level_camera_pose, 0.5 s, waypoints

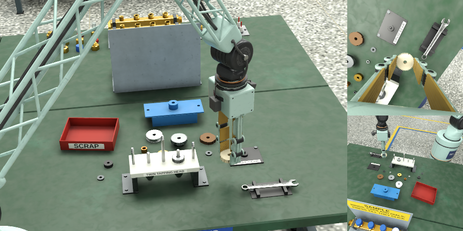R 138 1027 1302, 1 100 0, 45 0 -89, 51. Base. Camera 1137, -2 57 82, 100 3 0
R534757576501600500545500411051 B500500500

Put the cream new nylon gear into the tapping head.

R504734575500600500526499403042
